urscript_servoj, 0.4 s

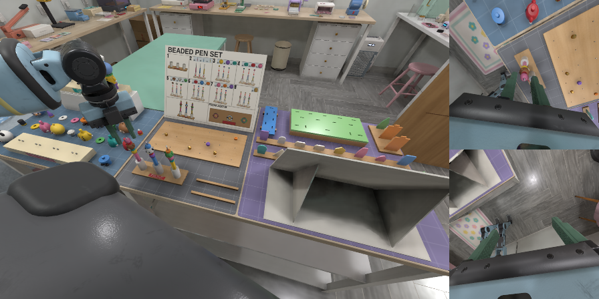R joints 25 116 19 103 120 -99 20, 390 -467 352, 0 0 -100, 0 -100 0, 110. L joints 111 93 -80 119 92 -93 92, 364 477 154, -1 0 -100, 91 -41 -1, 29. Torso joints 401. Base. Head 30 48. Camera 184 39 514, 58 33 -74, 50 -87 0
servoj([0.4408, 2.0255, 0.3355, 1.7948, 2.0873, -1.7314, 0.3522]) # right
rq_move(0) # right
servoj([1.9381, 1.6212, -1.4040, 2.0800, 1.6089, -1.6304, 1.6080]) # left
rq_move(188) # left
set_torso([0.401])
set_base([0.000, 0.000, 0.0000])
set_head([0.5212, 0.8391])

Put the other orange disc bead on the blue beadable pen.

servoj([0.4396, 2.0245, 0.3344, 1.7963, 2.0861, -1.7300, 0.3527]) # right
servoj([2.0403, 1.4096, -1.4370, 1.9768, 1.6255, -1.6985, 1.5107]) # left
rq_move(195) # left
set_head([0.5188, 0.8386])
